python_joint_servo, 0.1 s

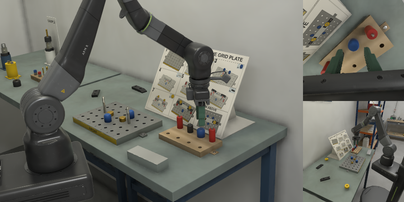R joints -6 42 85 0 53 21, 571 -7 946, 0 1 -100, -25 -97 0, 43. Torso joints 494. Camera 66 -1233 1547, 25 90 -37, 95 -29 -7
arm.servo_j([-0.111, 0.730, 1.489, 0.008, 0.925, 0.359])
arm.gripper.move(0.043)
torso.move(0.494)

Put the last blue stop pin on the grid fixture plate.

arm.servo_j([-0.111, 0.751, 1.499, 0.003, 0.888, 0.367])
